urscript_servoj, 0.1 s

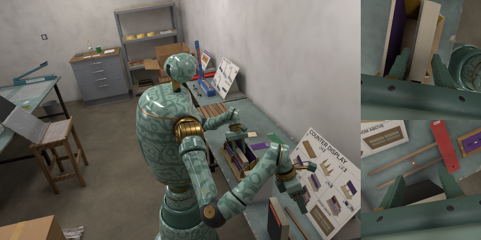R joints 1 59 29 122 105 -140 71, 381 -526 203, 30 -26 -92, -21 -96 21, 60. L joints 35 8 -47 117 91 -130 25, 352 -36 89, 0 -42 -91, -100 -1 0, 40. Torso joints 340. Base. Camera -50 -1082 933, 9 87 -48, 98 -17 -13
servoj([0.0214, 1.0344, 0.5024, 2.1287, 1.8256, -2.4378, 1.2468]) # right
rq_move(116) # right
servoj([0.6041, 0.1383, -0.8279, 2.0369, 1.5880, -2.2774, 0.4437]) # left
rq_move(162) # left
set_torso([0.340])
set_base([0.000, 0.000, 0.0000])

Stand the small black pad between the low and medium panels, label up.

servoj([0.6396, 0.1435, -0.8403, 2.0504, 1.6318, -2.2950, 0.4941]) # left
set_base([0.000, 0.000, -0.0001])
